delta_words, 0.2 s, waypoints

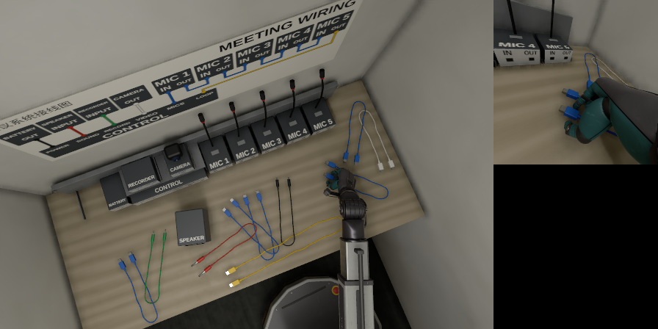R 332 1389 203, -32 94 15, 47 2 88, 13, tips 15 25 122, 15 70 123, 7 36 87, -8 32 78, -18 32 70. Base. Camera 1404, 0 98 18, 100 0 0

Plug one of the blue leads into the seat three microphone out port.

R left 1 up 1 open 1t500500500i500500500m500500500r500500500l500501501
